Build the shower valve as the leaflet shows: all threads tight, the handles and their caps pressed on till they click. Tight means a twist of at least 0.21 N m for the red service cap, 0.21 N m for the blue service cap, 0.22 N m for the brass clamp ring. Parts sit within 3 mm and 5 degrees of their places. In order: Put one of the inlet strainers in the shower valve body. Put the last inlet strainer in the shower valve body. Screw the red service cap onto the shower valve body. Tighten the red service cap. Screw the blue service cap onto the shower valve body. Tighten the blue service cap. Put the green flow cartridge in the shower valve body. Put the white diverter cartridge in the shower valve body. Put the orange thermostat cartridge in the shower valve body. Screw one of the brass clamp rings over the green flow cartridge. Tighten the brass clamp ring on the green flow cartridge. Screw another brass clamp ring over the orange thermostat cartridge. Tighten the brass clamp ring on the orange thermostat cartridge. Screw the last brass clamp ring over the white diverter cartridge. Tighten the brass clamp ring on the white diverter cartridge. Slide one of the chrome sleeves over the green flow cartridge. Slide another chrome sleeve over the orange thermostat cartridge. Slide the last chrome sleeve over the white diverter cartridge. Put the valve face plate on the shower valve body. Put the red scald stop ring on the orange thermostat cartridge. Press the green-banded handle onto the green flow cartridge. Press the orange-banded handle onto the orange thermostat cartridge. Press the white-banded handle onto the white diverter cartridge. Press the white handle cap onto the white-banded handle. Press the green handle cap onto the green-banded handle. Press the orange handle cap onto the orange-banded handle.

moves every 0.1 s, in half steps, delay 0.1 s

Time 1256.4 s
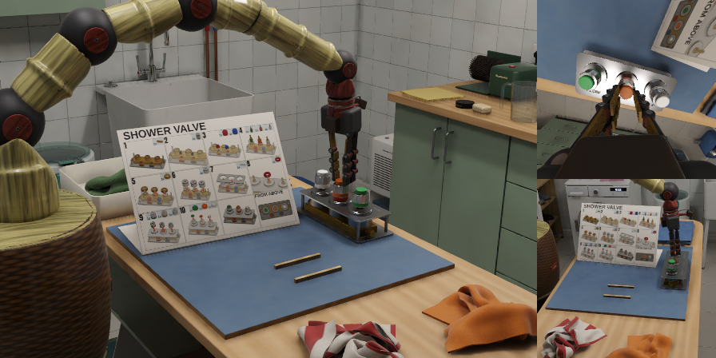C519 R547654707506600507423500564027e459542654

R496498498
R496494498
hold
hold
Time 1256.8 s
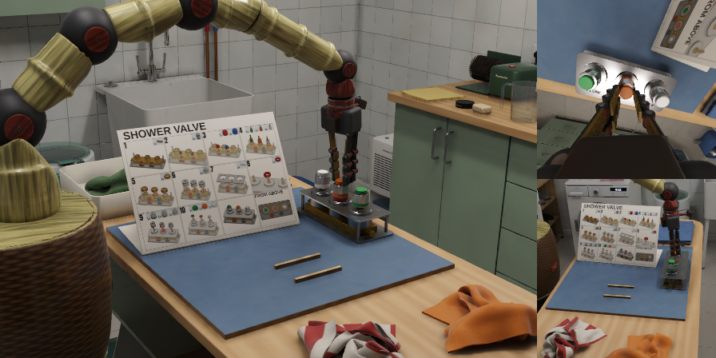C519 R547654707506600507423500564027e458541654

R496494498500500500510
hold
hold
hold
hold
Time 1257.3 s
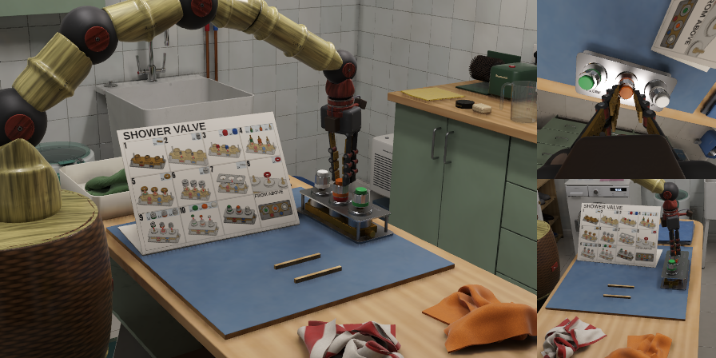C519 R546654707506600507423500564030e458541653

hold
R501488497
R501470497
R499448496500500500540
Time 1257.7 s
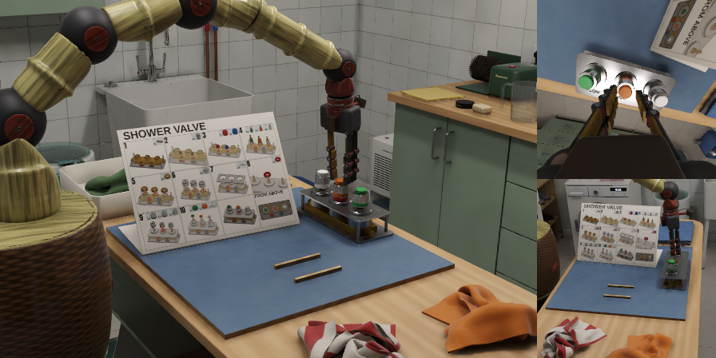C519 R546652707506600507423500564037e458541654

R497426495500500500540
R493412493500500500540
R486404490500500500540
R474410484500500500540
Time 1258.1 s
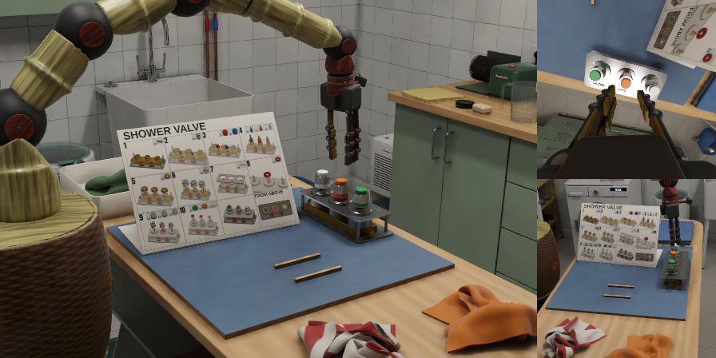C519 R546637706506600507423500564047e455534652

R460418474500500500540
R445442465501500502540
R436472459501500502540
R441502463498500501540
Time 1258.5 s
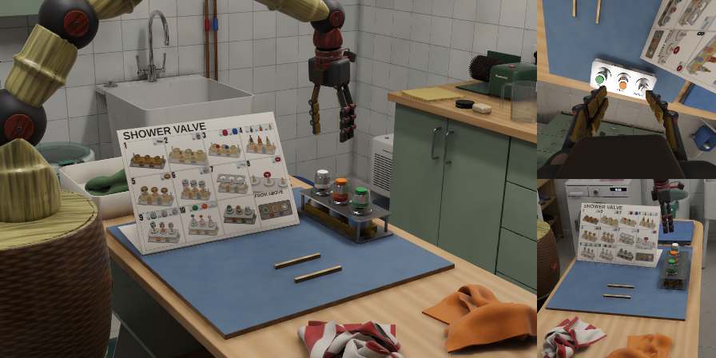C519 R537623701506600507423500564082e446521647

R459514475498500501540
R478516486499500503537
hold
hold
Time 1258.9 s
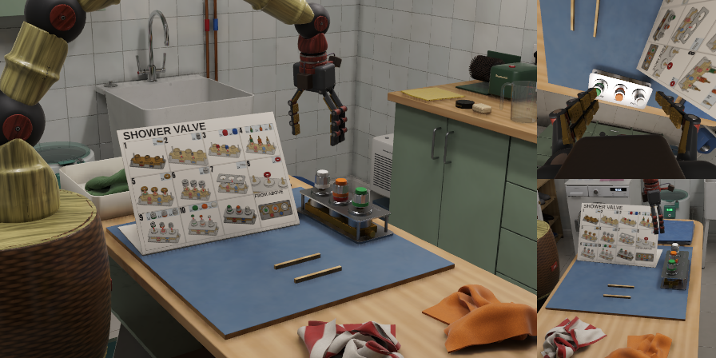C519 R529626697506600507423500564117e440515643

hold
hold
R495496496
hold
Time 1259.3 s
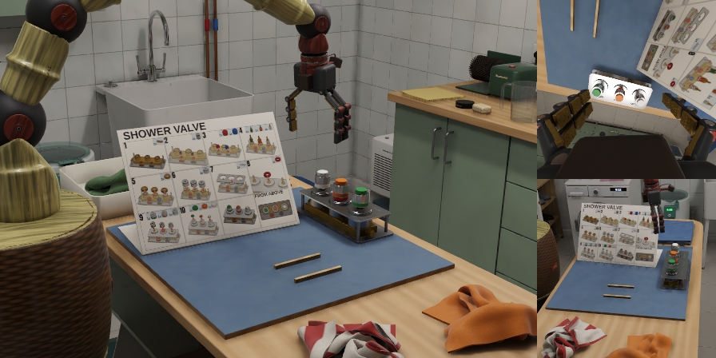C519 R529626697505600507423500564132e440515643

hold
hold
hold
hold
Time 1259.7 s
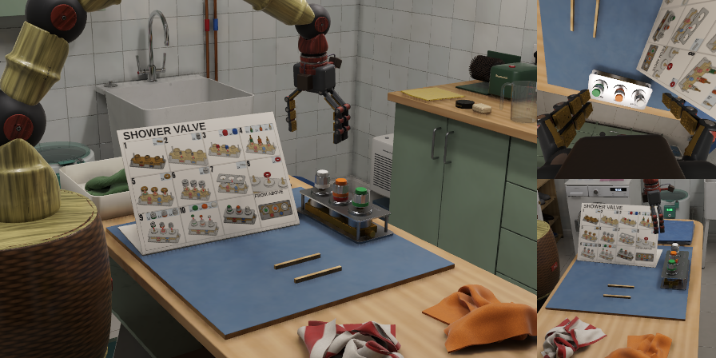C519 R529626697505600507423500564132e440515643

hold
hold
hold
hold
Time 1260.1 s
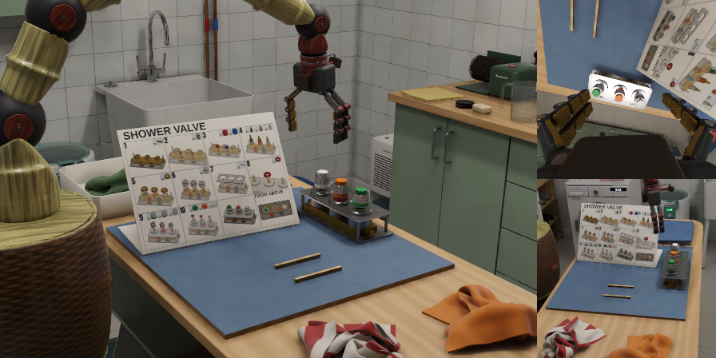C519 R529626697505600507423500564132e440515643

done
